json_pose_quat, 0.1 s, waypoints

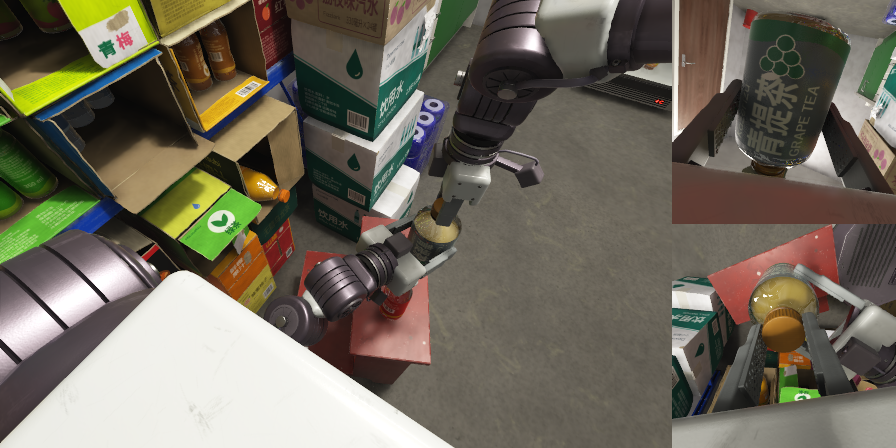R 480 60 863, 0 0 -100, -94 -35 0, 37. L 479 60 790, 90 -36 -26, 37 93 0, 79. Camera 115 39 1298, 48 30 -83, 53 -85 0
{"right": {"position": [0.480, 0.060, 0.863], "rotation": [0.002, 0.821, -0.571, 0.000], "gripper": 0.037}, "left": {"position": [0.479, 0.060, 0.790], "rotation": [0.597, 0.152, 0.780, -0.115], "gripper": 0.079}}

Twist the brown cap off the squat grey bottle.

{"right": {"position": [0.480, 0.059, 0.864], "rotation": [-0.001, 0.897, -0.443, 0.002], "gripper": 0.028}, "left": {"position": [0.478, 0.060, 0.792], "rotation": [0.598, 0.151, 0.779, -0.114], "gripper": 0.073}}
